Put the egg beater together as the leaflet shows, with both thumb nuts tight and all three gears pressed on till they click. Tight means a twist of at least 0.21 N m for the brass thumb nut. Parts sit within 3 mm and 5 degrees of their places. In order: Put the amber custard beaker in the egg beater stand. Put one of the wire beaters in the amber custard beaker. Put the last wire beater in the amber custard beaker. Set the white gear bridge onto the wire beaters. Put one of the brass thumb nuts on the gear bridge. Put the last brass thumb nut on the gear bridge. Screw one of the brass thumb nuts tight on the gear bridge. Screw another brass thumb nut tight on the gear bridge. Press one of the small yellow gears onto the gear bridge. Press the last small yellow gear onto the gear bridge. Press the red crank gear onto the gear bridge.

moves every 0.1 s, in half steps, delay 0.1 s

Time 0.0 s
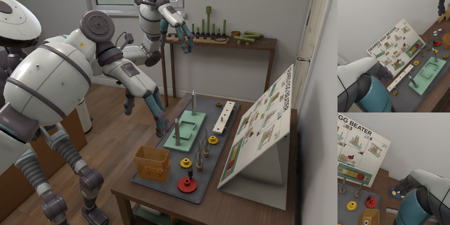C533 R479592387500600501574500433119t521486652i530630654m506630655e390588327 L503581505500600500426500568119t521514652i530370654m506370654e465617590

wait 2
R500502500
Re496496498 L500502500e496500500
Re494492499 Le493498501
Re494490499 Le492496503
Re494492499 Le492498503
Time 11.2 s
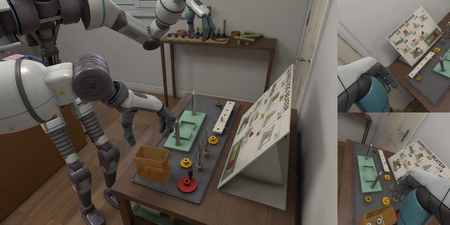C533 R480608388501600500586499551078t522509653i530607655m506607655e349561347 L534581538500600500426500568051t521478653i533406654m509406654e467604623

R501518503500464500500
R502518501500464500500
R502516501502462501500
R502516501501462503500e533506505
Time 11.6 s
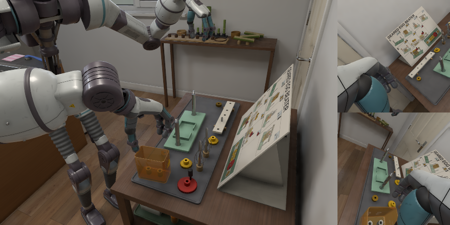C533 R480612389501600501569499573078t522509653i530607655m506607655e354564349 L534581538500600500426500568052t521478653i533406654m509406654e467604623

R502516501499462502500e535504506
R502516501499462502500e534506507
R502516501500464500500
R502516501500466500500
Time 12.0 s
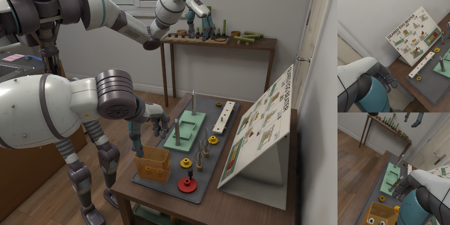C533 R481615389501600501549499587078t522509653i530607655m506607655e359565350 L534581538500600500426500568052t521478653i533406654m509406654e467604623

R500514500499470502500
R500508500499480502500
R500506500499490502500
hold
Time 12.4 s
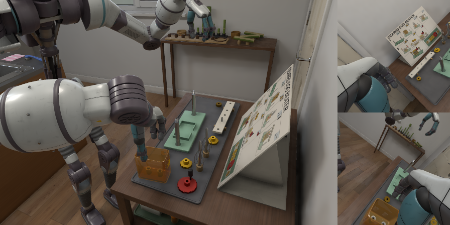C533 R481617389501600501532499595078t522509653i530607655m506607655e365567351 L534581538500600500426500568052t521478653i533406654m509406654e467604623

R500500500
hold
R500508500
R500522500
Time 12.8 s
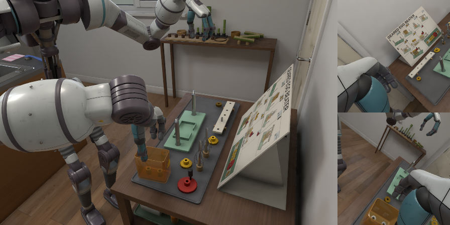C533 R481617389501600500531499595078t522509653i530607655m506607655e366567351 L534581538500600500426500568052t521478653i533406654m509406654e467604623

R499534502
R500540500i500501500e496514503
R500540500t500504500i500497500m500496500e496512503
R500538500t500505500i500496500m500495500e496512503
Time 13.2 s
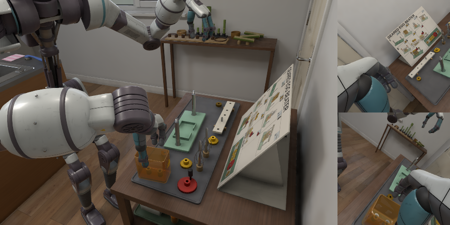C533 R481625389500600500531499595078t522509653i530608655m506607655e365570352 L534581538500600500426500568052t521478653i533406654m509406654e467604623

R499526502m500495500
Rt500504500i500496500m500495500
Rt500503500i500496500
Rt500504500i500496500m500496500
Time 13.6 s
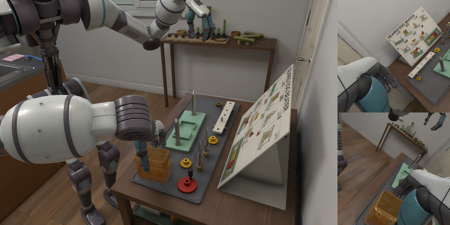C533 R481629389500600500531500595066t522515653i530602655m506600655e365571353 L534581538500600500426500568052t521478653i533406654m509406654e467604623

Rt500504500i500495500m500495500
Rt500504500i500495500m500495500
Rt500504500i500495500m500495500
Rt500504500i500494500m500499500
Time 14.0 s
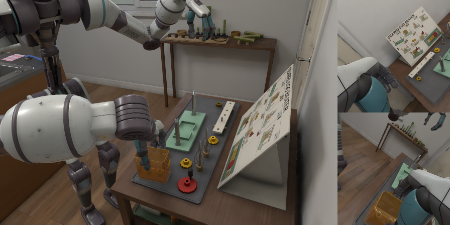C533 R481629389501600500531500595057t522519653i530597655m506596655e365571353 L534581538500600500426500568052t521478653i533406654m509406654e467604623

Rt500499500i500494500
Rt500503499i500498499m500498499
Rt500509499i500495499m500496499
Rt501516498i500492499m500495499
Rt501516498i500491499m500495499
Rt501516498i500490498m500494499
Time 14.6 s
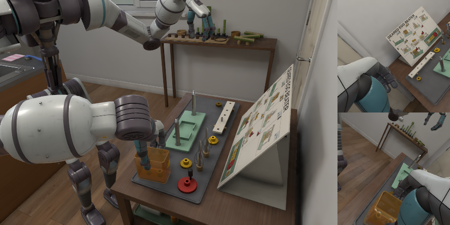C533 R481629389501600500531500595053t522520653i530594655m506594654e365571353 L534581538500600500426500568052t521478653i533406654m509406654e467604623

Rm500493499
hold
Rm500494499
hold
R500494500500502500500
R500470500501510498500
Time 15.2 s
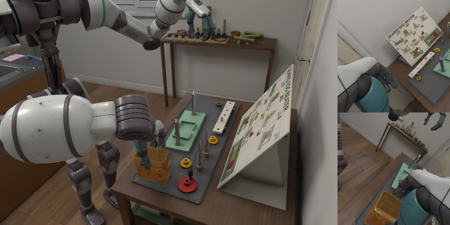C533 R481629389501600500531500595053t522520653i530593654m506593654e365571353 L534581538500600500426500568052t521478653i533406654m509406654e467604623

R502442501501518498500
R503418504499528497500
R502408510501534498500e472456484
R507402514501538498500
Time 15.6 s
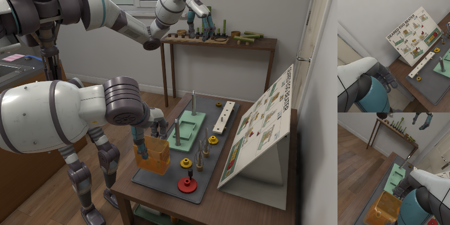C533 R481616390502600500546499589053t522520653i530593654m506593655e362568351 L534581538500600500426500568052t521478653i533406654m509406654e467604623

R510404520501538498500
R514410527501540498500
R520412536501540498500e498454490
R525420550501538498500e512452493
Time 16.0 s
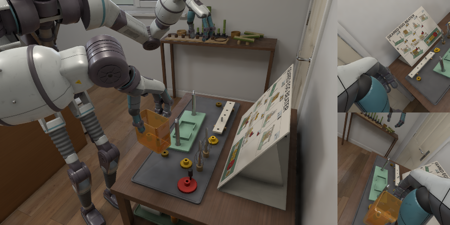C533 R484596394502600500569499572053t522520653i530593654m506593655e358558348 L534581538500600500426500568052t521478653i533406654m509406654e467604623

R531430561500538496500e523458498
R537446571500538496500e537466502
R543458578502538496500e549470508
R543480582501538498500e561480511
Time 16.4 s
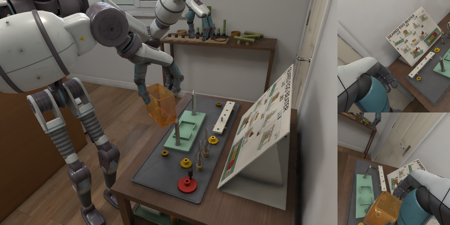C533 R490582408504600499587497550053t522520653i530593654m506593655e363549347 L534581538500600500426500568052t521478653i533406654m509406654e467603623

R544492585502538496500e569488517
R544512585502538496500e574502522
R543524582500538496500e578510528
R539546576500540496500e575524533
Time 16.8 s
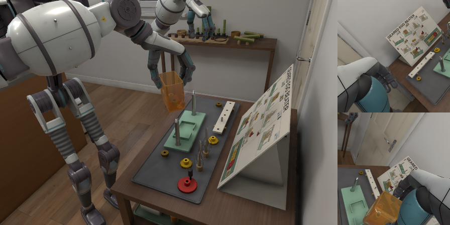C533 R500582425505600499597496524053t522520653i530593654m506593655e378546351 L534581538500600500426500568052t521478653i533406654m509406654e467604623

R534564565500540496500e570538535
R524578551502538496500e559552535
R517590539501538498500e548562534
R512594526499538497500e537566533
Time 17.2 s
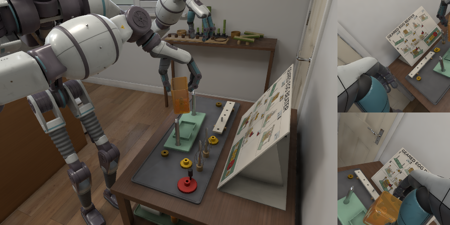C533 R506596438506600499600494495053t522520653i530593654m506593655e392553358 L534581538500600500426500568052t521478653i533406654m509406654e467604624

R509596518500538496500e528568533
R504594511502536496500e521566530
R499578506501530498500
R497548501498518499500
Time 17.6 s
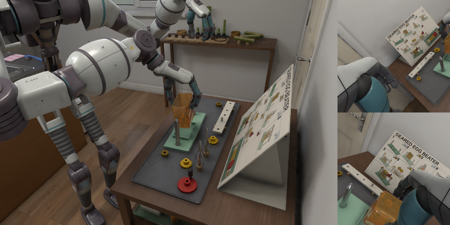C533 R508615442508600499595492468053t522520653i530593654m506593655e399567364 L534581538500600500426500568052t521478653i533406654m509406654e467604623

hold
hold
hold
hold
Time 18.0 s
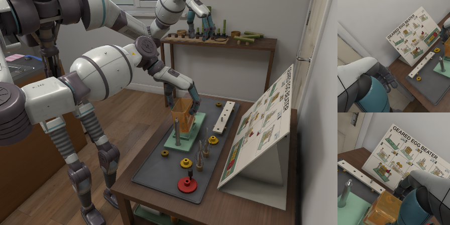C533 R508618442508600498593491464053t522520653i530593654m506593655e400571367 L534581538500600500426500568052t521478653i533406654m509406654e467604623

R502502501499500502500
R505508504491500505500
R506516507486500507500
R503518508488500506500
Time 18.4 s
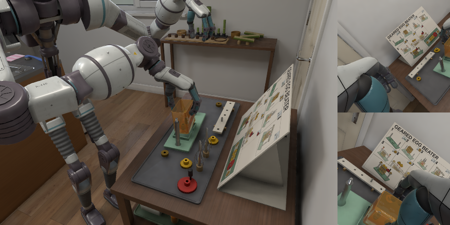C533 R509620442506600493593492464053t522520653i530593654m506593655e403570369 L534581538500600500426500568052t521478653i533406654m509406654e467604623

R502516505
R498508504
R495504506
R496502509
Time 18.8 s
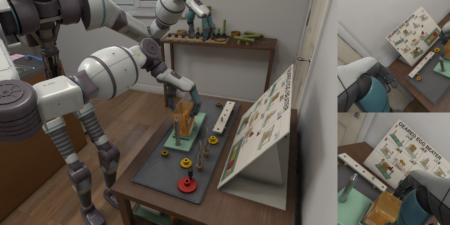C533 R509622443504599491593493464053t522520653i530593654m506593655e404571370 L534581538500600500426500568052t521478653i533406654m509406654e467604623

R498502510
R501502503503500504500
R503504495508500506500
R504506491510500507500e491498496
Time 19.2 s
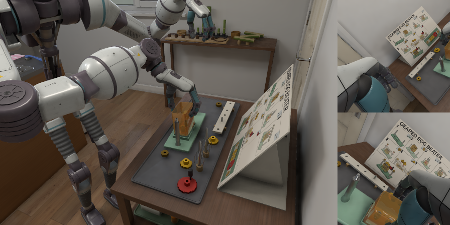C533 R509623444503600492593494464053t522520653i530593654m506593654e405572370 L534581538500600500426500568052t521478653i533406654m509406654e467604623

R504508491510500507500e491498496
R505508489509500504500e493500497
R505512489507500503500
R503508493
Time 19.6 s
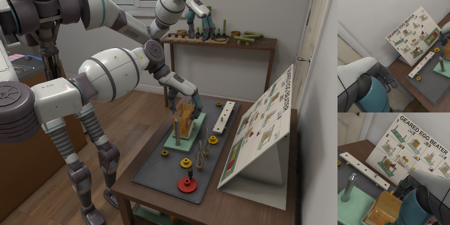C533 R509625442499600498593500464053t522520653i530593654m506593655e403572370 L534581538500600500426500568052t521478653i533406654m509406654e467603623

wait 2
Rt500512499i500493500m500495499
R501500498t500504500i500498500m500498500
Rt500499500i500501500m500501500
R500498500
R500488500i500501500m500501500
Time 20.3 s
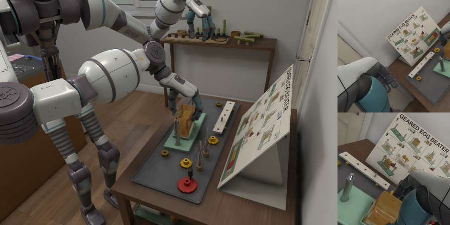C533 R510625442499600499593501464056t522518653i530594655m506594655e402572369 L534581538500600500426500568052t521478653i533406654m509406654e467604623

R500476500t500499500i500501500m500501500
R500460500t500497500i500503500m500503500
R500448500t500494500i500507500m500508500
R500442500t500492500i500510500m500510500e510464494
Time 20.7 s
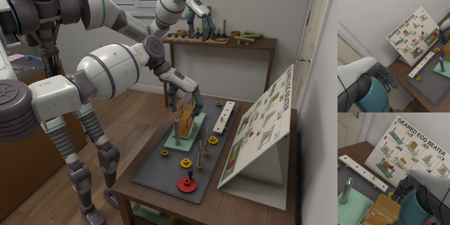C533 R510619442499600499593501464060t522516653i530597655m506597655e403570369 L534581538500600500426500568052t521478653i533406654m509406654e467604623

R502444501m500508500
R503464499t500497500
R500488500
hold
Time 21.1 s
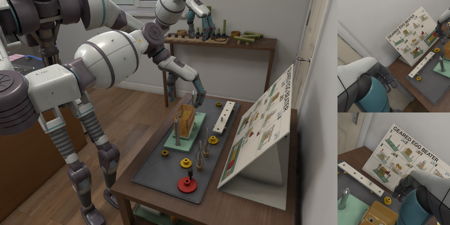C533 R510610442499600499593501464076t522509653i530606655m506606655e405564368 L534581538500600500426500568052t521478653i533406654m509406654e467604623

hold
Ri500501500
Rt500498501i499504501m500494498
Rt499491501i496512501m500477487
Rt500483500i494518500m502454464
Rt500481498i493517498m503457447
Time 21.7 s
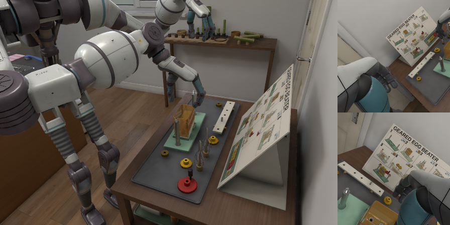C533 R510610442499600499593501464078t522506654i529611656m506597651e405564368 L534581538500600500426500568052t521478653i533406654m509406654e467604623

Rt500486497i495511497m503476455
Rt500493498m501493475
Rm500499491
hold
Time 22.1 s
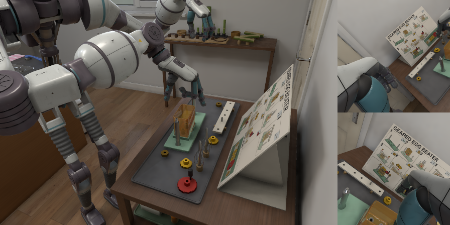C533 R510610442499600499593501464085t521487652i521630653m508554595e405564368 L534581538500600500426500568052t521478653i533406654m509406654e467604623

hold
hold
R506486487500496500500t500508502i500498501
R514474471501490498500t500511502i500494502
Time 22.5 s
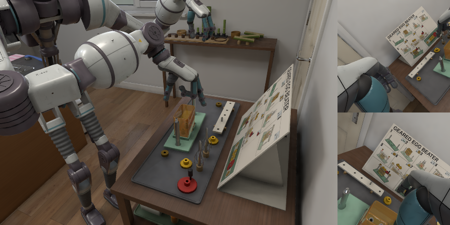C533 R510610442499600499593501464085t521486652i521630653m508554593e405564368 L534581538500600500426500568052t521478653i533406654m509406654e467604623

R525476448502484496500t500514501i500492502
R532488429502480496500t500512500i500490501e462486473
R538496414501478494500t500510500i500490500e458486471
R539500412501476494500t500510500i500490500
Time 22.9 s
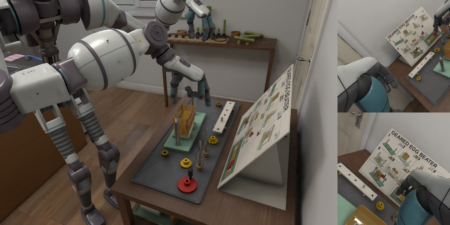C533 R515606430501600499597499476063t522503653i521618655m508554593e400561364 L534581538500600500426500568052t521478653i533406654m509406654e467604623

R538508414501478494500t500510500i500490500
R539510419501478494500t500511500i500489500
R530520437501482494500t500510500i500489500
R519522456501486494500t500510500i500489500
